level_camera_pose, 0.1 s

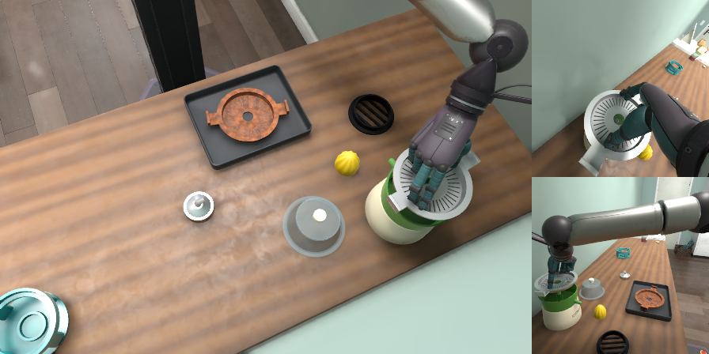R 337 654 266, 20 95 -24, -71 -3 -70, 93, tips 14 -5 125, 23 104 125, 6 102 126, -10 40 66, -21 39 60. Camera 847, 4 92 38, 100 -5 0
R584663317520595476429497430093t500500500i500500500m500500500r500500500l500500500

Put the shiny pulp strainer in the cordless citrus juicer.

R584665316520595476429497430096t503463480i500502499m498537486
